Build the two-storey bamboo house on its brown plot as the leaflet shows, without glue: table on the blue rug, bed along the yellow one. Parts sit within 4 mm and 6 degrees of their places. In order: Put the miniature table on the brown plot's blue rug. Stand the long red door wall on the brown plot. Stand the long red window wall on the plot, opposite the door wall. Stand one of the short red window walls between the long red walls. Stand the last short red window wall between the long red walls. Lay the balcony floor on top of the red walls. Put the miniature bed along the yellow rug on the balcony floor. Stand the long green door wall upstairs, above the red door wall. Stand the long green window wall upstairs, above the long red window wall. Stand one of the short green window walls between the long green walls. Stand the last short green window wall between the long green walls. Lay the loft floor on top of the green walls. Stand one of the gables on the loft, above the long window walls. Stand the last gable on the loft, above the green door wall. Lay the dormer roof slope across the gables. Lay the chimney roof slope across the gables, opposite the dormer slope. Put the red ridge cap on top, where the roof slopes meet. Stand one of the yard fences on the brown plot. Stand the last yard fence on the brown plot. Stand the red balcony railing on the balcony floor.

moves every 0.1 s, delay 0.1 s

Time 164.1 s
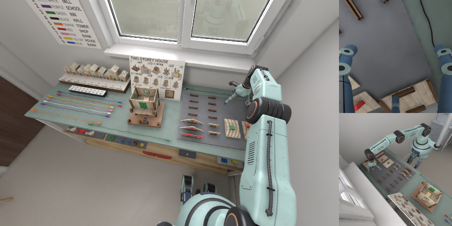C557 R625666386501600505593497536142t500415645i574543645m426543645e591588305

B501477500
B501485500
B501494500
hold
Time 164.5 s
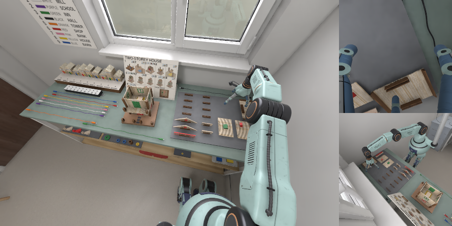C557 R625666387501600505593498536142t500415645i574543645m426543645e589589305

B500500500
B500498500
B500496500
B500495500
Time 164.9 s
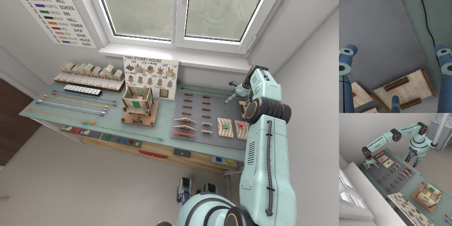C557 R625665387501600505593497536142t500415645i574543645m426543645e590588305

B500495500
B500494500
B500494500
B500493500
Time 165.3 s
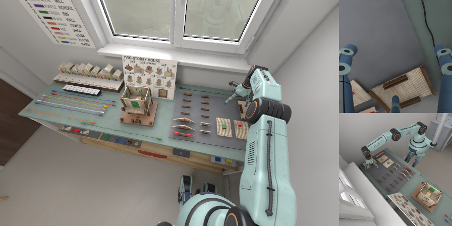C557 R625665386501600505593497536142t500415645i574543645m426543645e590588305

B500492500
B501491500
B501491500
B500491500
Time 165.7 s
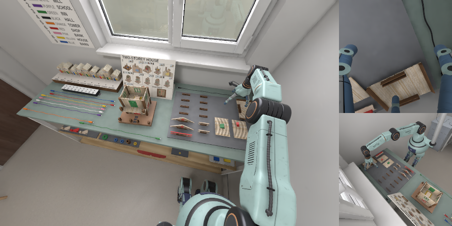C557 R625665387501600505593497536142t500415645i574543645m426543645e590588305

B500490500
B500489500
B501489500
B501489500
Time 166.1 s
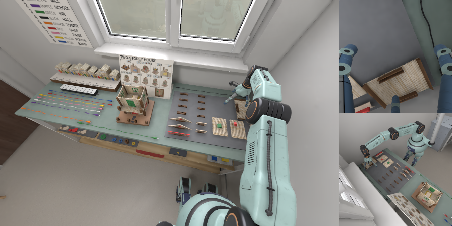C557 R625665387501600505593497536142t500415645i574543645m426543645e590588305

B501490500
B500490500
B500489500
B500489500
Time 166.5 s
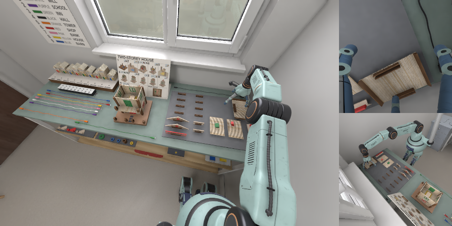C557 R625665386501600505593497536142t500415645i574543645m426543645e590588305

B501490500
B501490500
B500490500
B500491500
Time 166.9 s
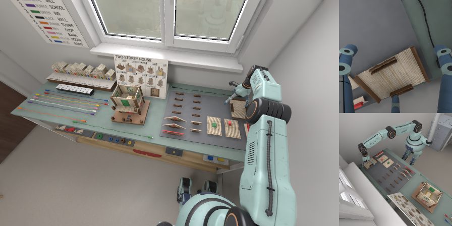C557 R625666386501600505593497536142t500415645i574543645m426543645e590588305

B500492500
B500492500
B500493500
B501493500
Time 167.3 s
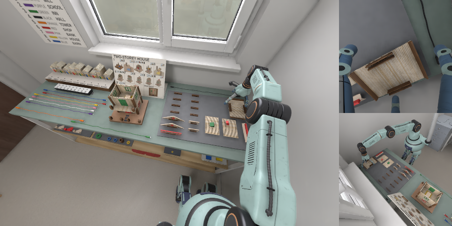C557 R625665386501600505593497536142t500415645i574543645m426543645e590588305

B501494500
B500495500
B500496500
B500497500
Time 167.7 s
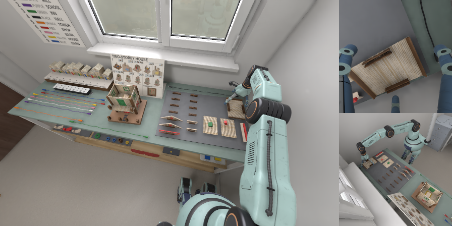C557 R625666386501600505593497536142t500415645i574543645m426543645e589588305

hold
B500499500
hold
hold
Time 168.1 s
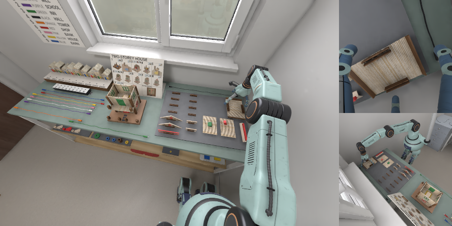C557 R625665386501600505593497536142t500415645i574543645m426543645e590588305

hold
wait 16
B499499500
hold
hold
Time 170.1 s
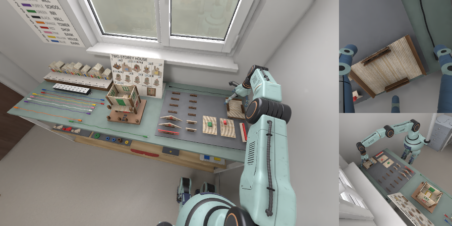C557 R625666386501600505593497536142t500415645i574543645m426543645e590588305

hold
hold
hold
hold
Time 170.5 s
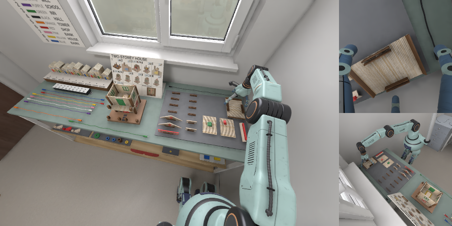C557 R625665386501600505593497536142t500415645i574543645m426543645e589588305

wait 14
B499499500
hold
hold
hold
hold
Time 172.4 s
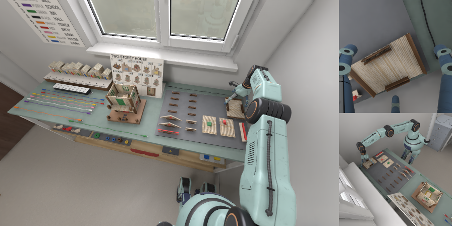C557 R625665387501600505593497536142t500415645i574543645m426543645e589588305

hold
hold
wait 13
R501494499
R504490498
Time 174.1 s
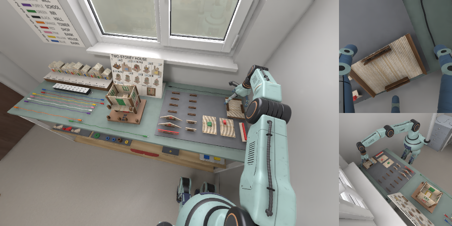C557 R625665386501600505593497536142t500415645i574543645m426543645e589588305

R509492496
R511499495500501501500
R509506497
R505510499
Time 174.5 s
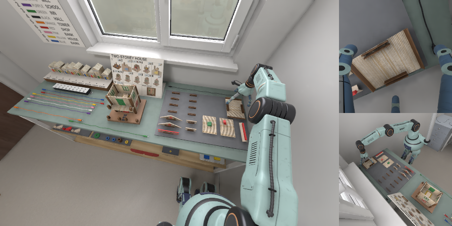C557 R629663385500600505593498536142t500415645i574543645m426543645e592588304

R502507500
hold
hold
R501507499500501499500
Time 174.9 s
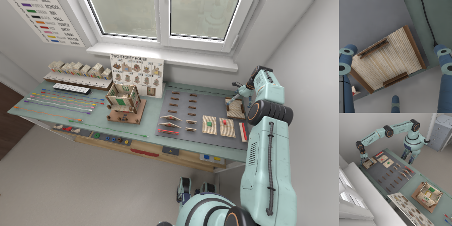C557 R630665385500600505593498536142t500415645i574543645m426543645e592590304

R501514499
R501518499501501499500
R501519499
R501517499
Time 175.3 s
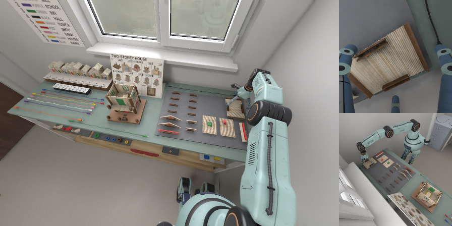C557 R630672384502600506594497534142t500415645i574543645m426543645e592591304

R501514500
R500509500
hold
hold
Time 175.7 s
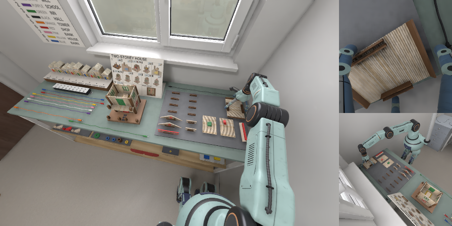C557 R630677384502600506594497534142t500415645i574543645m426543645e592594304

Rt500507501i494496501m504497502
Rt500514501i489493501m509494502
Rt500511501i494496501
Rt500498500i495497500m501500500
